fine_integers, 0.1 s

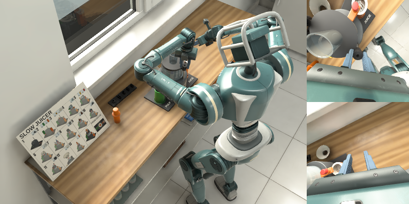R 542 -166 993, 64 5 -77, 9 -100 1, 36. L 403 35 1021, 0 0 -100, -75 -66 0, 27. Base. Camera -565 865 2271, 53 -34 -78, -55 -84 0
54187,-16586,99342,-29310,-1323,-10643,3599,40333,3506,102135,28614,-12947,-15,2727,0,0,0

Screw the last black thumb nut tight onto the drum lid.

54187,-16582,99352,-29309,-1324,-10646,3599,40330,3476,102164,25044,-18956,-16,0,-3,1,0
